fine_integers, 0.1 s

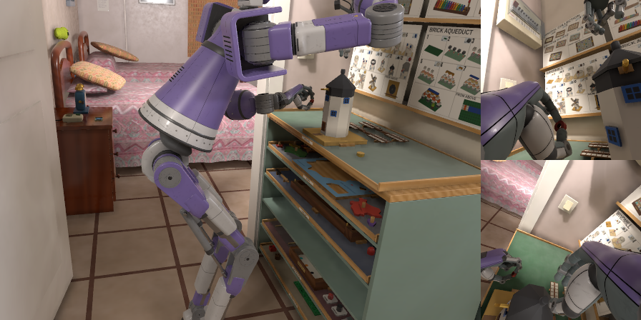R 484 58 1129, 2 1 -100, 36 93 2, 28, tips 15 25 124, 23 68 125, 6 68 126, -10 40 66. L 438 168 929, 88 -2 -47, -42 -49 -77, 5, tips 18 -32 106, 18 -60 108, 7 -44 65, -10 -42 58. Base. Camera -307 -1200 1235, 30 89 -35, 95 -30 5
48364,5824,112909,5724,30730,283,2789,1510,2534,12441,2348,6841,12545,606,6805,12552,-984,4000,6553,43776,16757,92919,-20059,11857,-12160,478,1814,-3248,10617,1803,-6006,10811,650,-4446,6493,-1003,-4214,5758,0,0,0

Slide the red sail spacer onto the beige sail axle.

48366,5827,112923,5724,30723,293,2784,1514,2545,12441,2337,6884,12544,603,6813,12549,-1038,3980,6582,41622,12016,95270,-18673,11021,-13583,77,1811,-3423,10489,1915,-5642,10618,652,-4454,6496,-998,-4136,5813,-8,2,0
